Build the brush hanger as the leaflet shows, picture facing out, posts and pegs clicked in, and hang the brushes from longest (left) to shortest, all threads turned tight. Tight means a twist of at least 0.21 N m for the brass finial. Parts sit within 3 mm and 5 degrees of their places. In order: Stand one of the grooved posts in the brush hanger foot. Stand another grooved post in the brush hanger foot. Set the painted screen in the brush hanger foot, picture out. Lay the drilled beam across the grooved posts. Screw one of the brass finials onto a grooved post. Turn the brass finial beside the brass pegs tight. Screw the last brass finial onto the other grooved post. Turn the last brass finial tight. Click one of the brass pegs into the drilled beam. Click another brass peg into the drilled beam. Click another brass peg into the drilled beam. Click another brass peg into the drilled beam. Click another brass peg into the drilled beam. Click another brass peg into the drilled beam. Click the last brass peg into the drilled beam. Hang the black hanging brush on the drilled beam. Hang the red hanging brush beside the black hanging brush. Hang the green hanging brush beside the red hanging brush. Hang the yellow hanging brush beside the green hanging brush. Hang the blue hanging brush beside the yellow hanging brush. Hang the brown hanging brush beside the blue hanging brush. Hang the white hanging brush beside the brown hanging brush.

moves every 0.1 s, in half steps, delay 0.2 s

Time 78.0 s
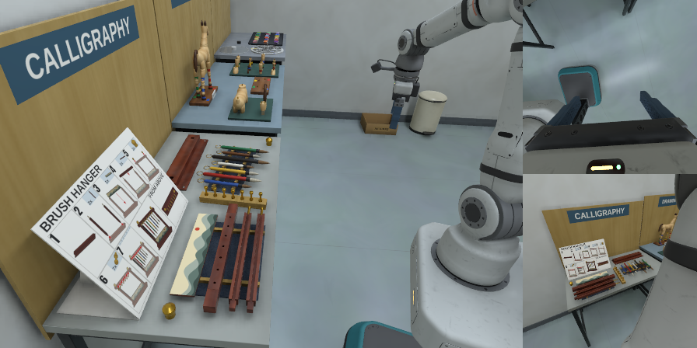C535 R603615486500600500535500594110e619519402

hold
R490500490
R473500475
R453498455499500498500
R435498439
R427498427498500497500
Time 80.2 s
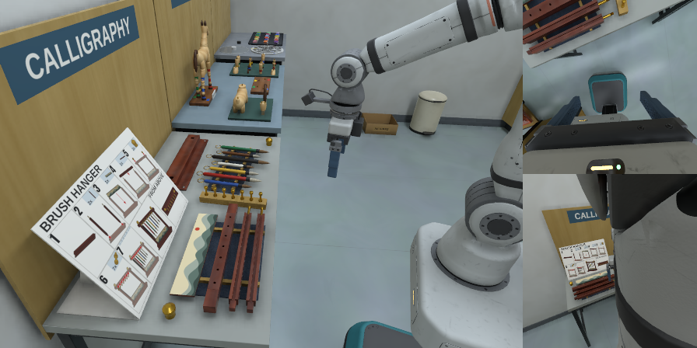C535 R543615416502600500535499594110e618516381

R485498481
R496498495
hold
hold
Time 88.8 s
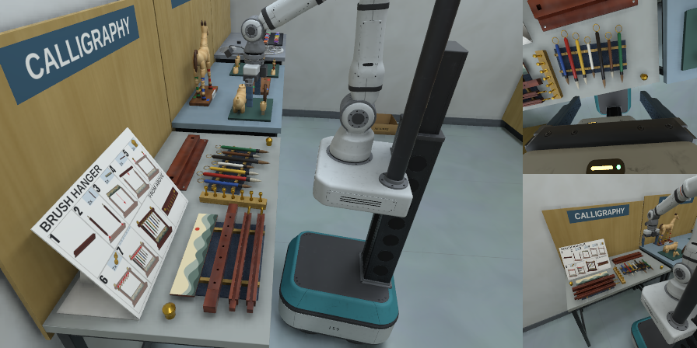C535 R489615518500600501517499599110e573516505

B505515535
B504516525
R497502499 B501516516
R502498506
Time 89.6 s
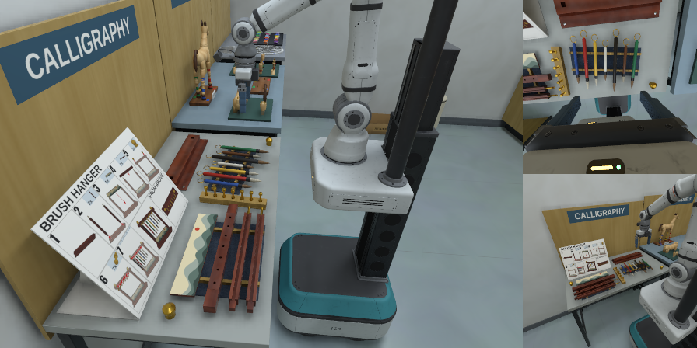C535 R485615511500600500508500600110e569516504

hold
hold
R500510478497506497460 B500500500
R502520452492514497460
R504534423489524494460
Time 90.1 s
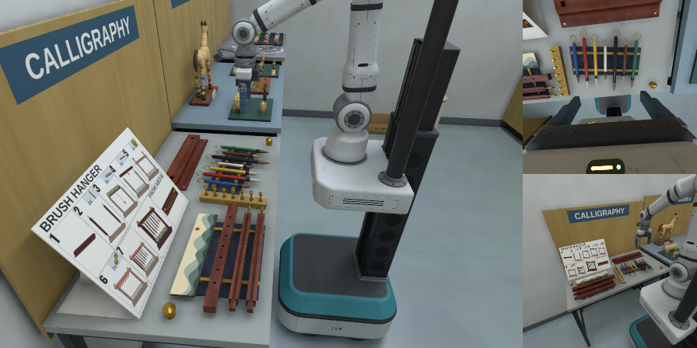C535 R485615510501600500510500600109e569516504

R503540406488530492460
R505546395485534489460
R506546390485534489460
R508544391485534489460
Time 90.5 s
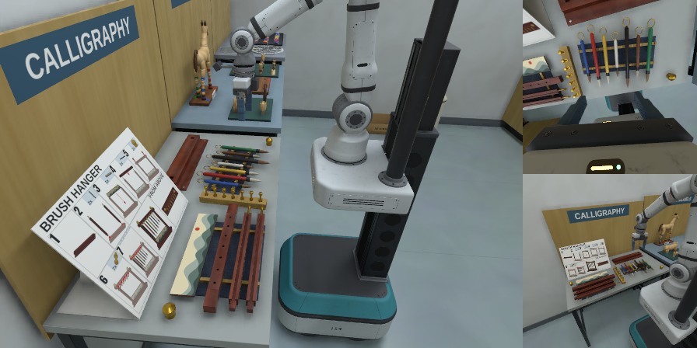C535 R486622495504600493525506597078e563517503

R508542391486534491468
R506542390486536491500
R508542389486536491500
R508542389487536488500
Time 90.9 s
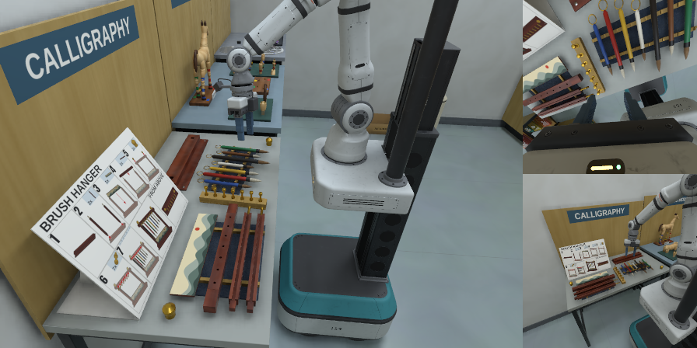C535 R487631473508598482548512587042e555518499

R508540391487536490500
R506540390487536490500
R508540389487536490500
R508540389489538489500
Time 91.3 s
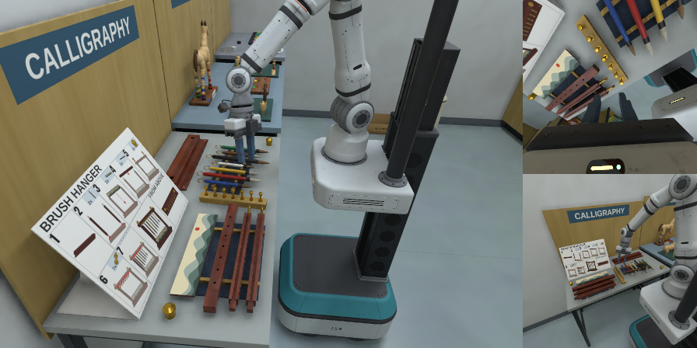C535 R489639452510595472569514571032e546521492

R510538390489538489500
R510538390489538489500
R508538391492536490500
R508538389492536490500
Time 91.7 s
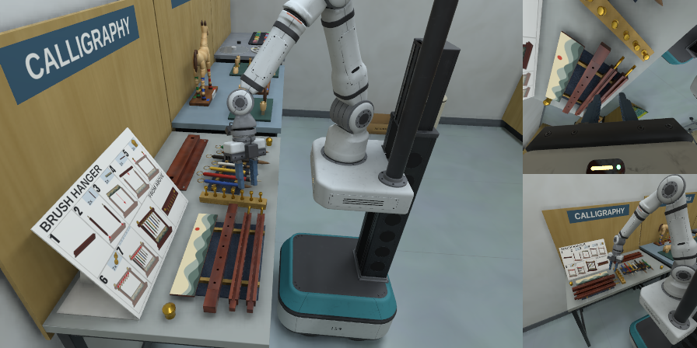C535 R491647430509592463585512551032e539525482

R510536390492538490500
R510536390492540490500
R510536390492538490500
R511536392492538490500
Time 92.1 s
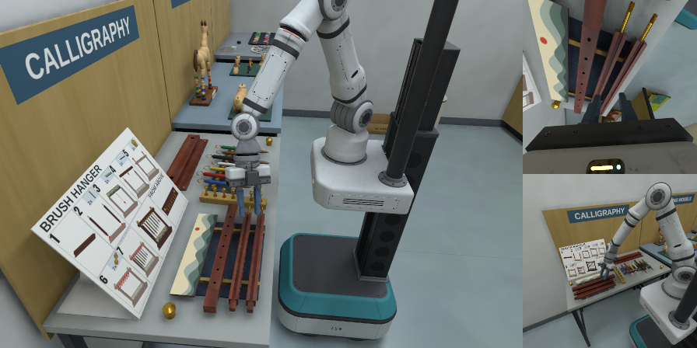C535 R493656405504590456597507523032e535531469

R511534397493536492500
R511528414493532494500
R509522432493526494500
R504510462
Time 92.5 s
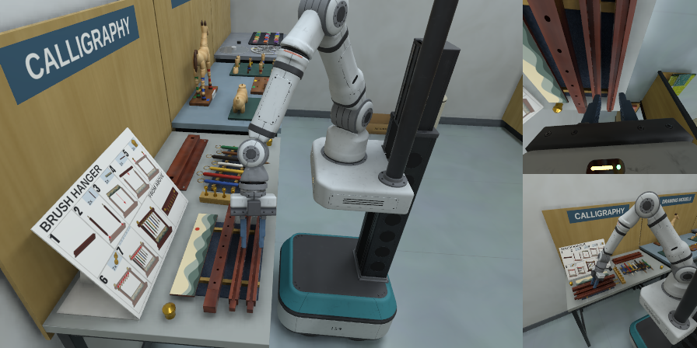C535 R496662387499588452600502502032e534538457

hold
hold
hold
R500500500
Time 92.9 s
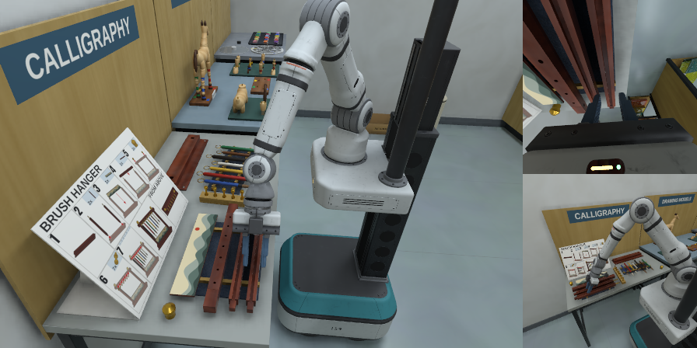C535 R496664380497587451600500493032e534540454

R500506500
R499516498
R501528497
R501534497
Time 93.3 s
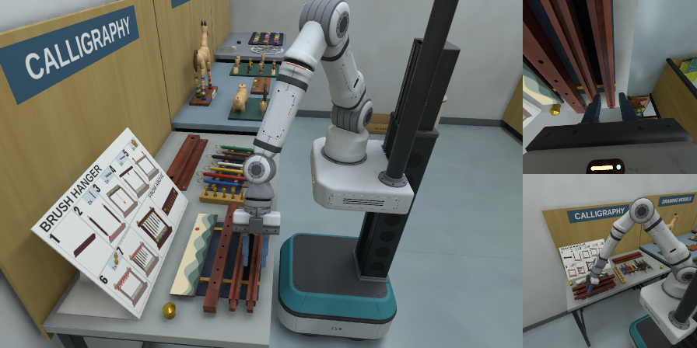C535 R496665380497587450600500493032e534540453

R500534500
R500530500
R498520501
R500510500
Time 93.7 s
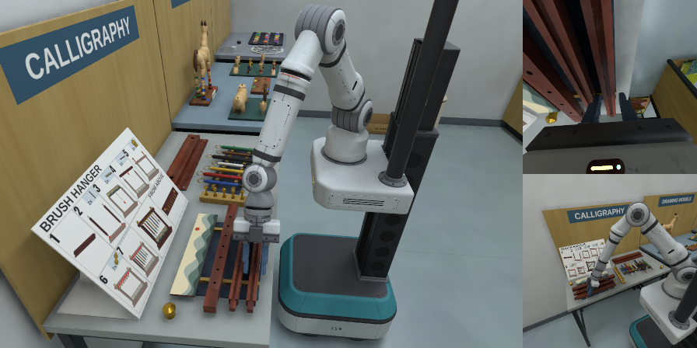C535 R496672380497587450600500493032e531544450

hold
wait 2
R501498502500500500467
hold
hold
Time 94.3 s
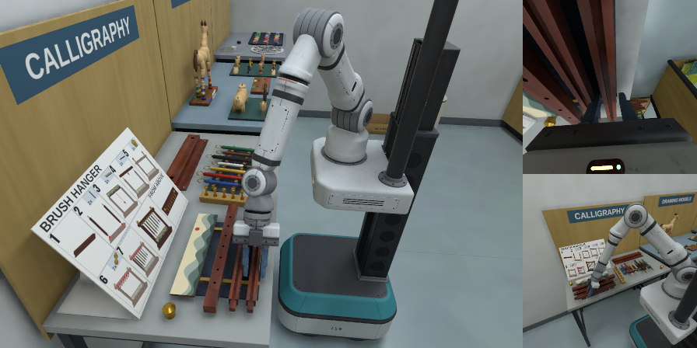C535 R497673380497587450600500493032e531545449

hold
hold
hold
R500490500
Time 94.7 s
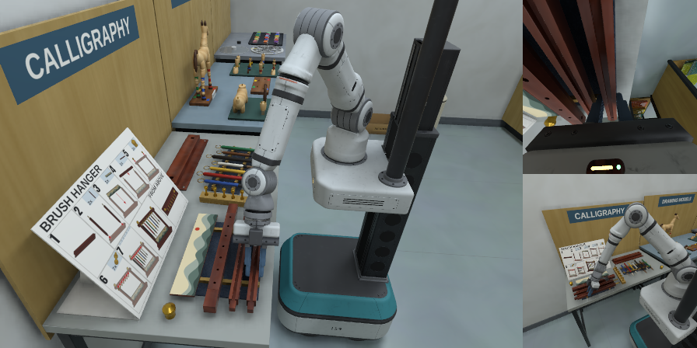C535 R497673380497587450600500493021e531545449

R499474498
R495454504
R488438513
R472438533502498499500
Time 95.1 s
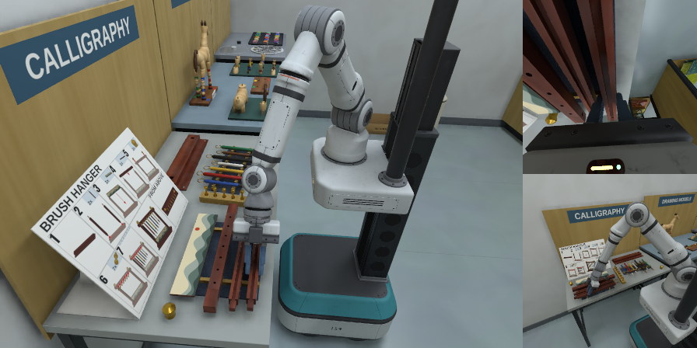C535 R496667380496587450600500493021e532542451

R452454558506498498500
R436476577507496497500
R430488588509496496500
R430494595509496496500
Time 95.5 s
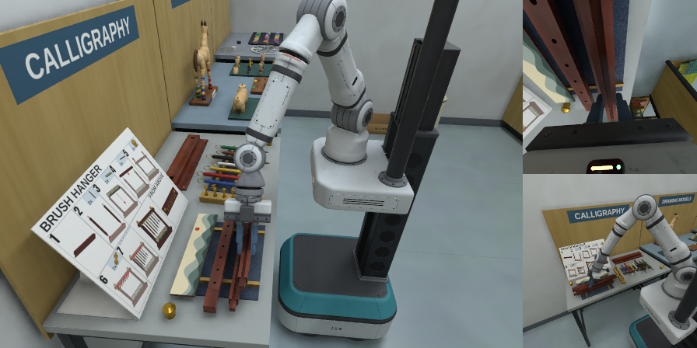C535 R488660390498588453600499495021e531537461

R431496596511496496500
R433500598512494497500
R436500599512494497500
R437500602512496497500
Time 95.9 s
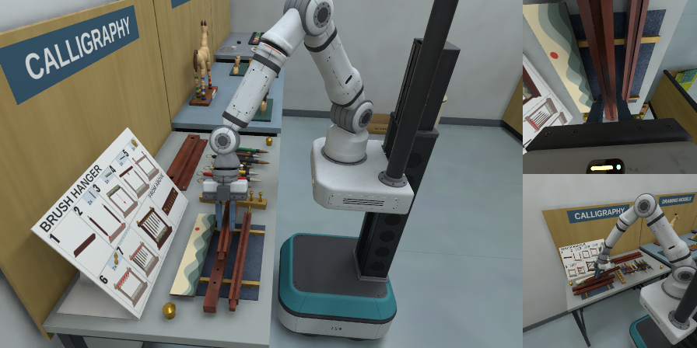C535 R474659409502591459600497498021e524537469

R441500605514496497500
R443500607518496497500
R445498606518496497500
R449496609520496496500
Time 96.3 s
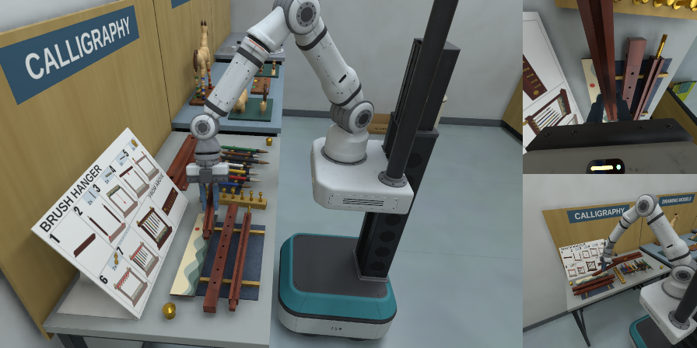C535 R460659433506595469600494501021e518538478

R451494610523496497500
R454490611525496499500
R456486612525496499500
R460482615527496498500
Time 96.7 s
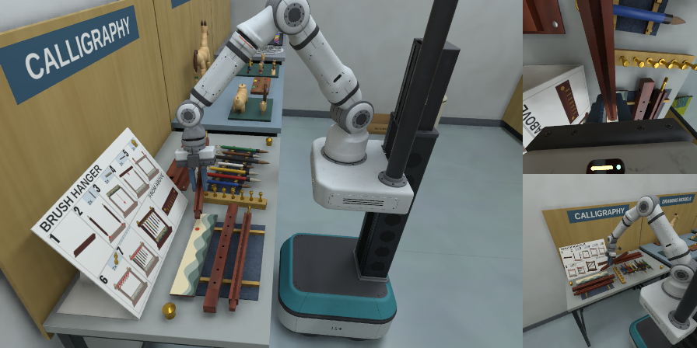C535 R451658452508598482600492502021e514539485

R462478616529498497500
R467478617532498498500
R469478618534498499500
R472476619537498500500
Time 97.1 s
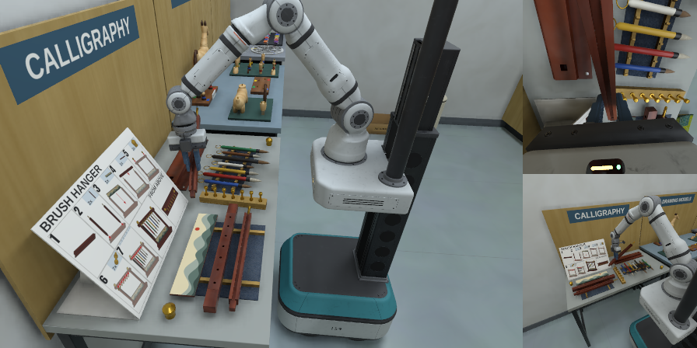C535 R444654476510600500599490502021e511540491

R473474621539500500500
R475476620541500501500
R474476618541500501500
R477476615542500503500
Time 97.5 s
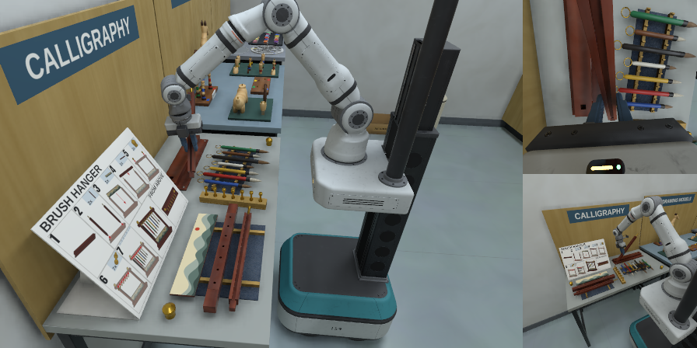C535 R438649500510596526599490500021e509541496

R478476612542502503500
R479478610542500503500
R479478605542500503500
R481478602543500505500
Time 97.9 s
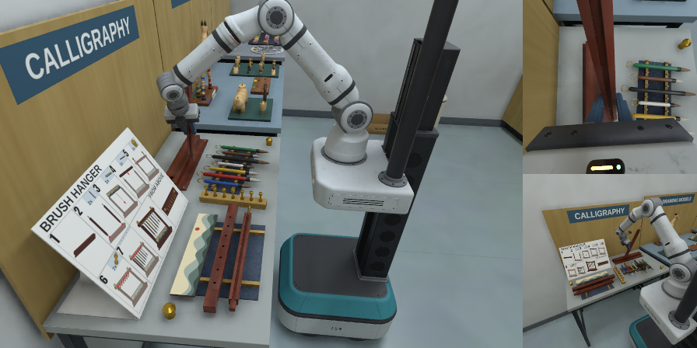C535 R433645523509585551600491496021e506544499

R484478601543502505500
R484478599541500505500
R485478597541500505500
R487486585536500505500
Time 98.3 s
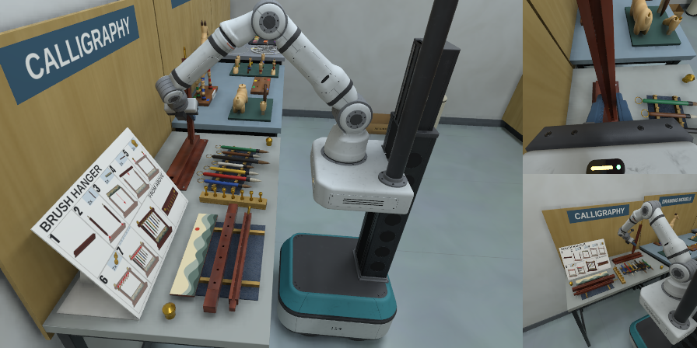C535 R429640547507565575600497493021e502547503

R489500565529500503500
R493514542520500503500
R497524519
R500524504
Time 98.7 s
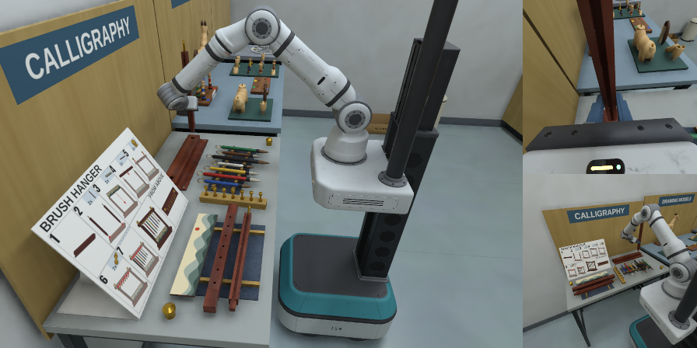C535 R427639559506551586600500493021e498553506

R500514500500498500500
hold
hold
R502498499
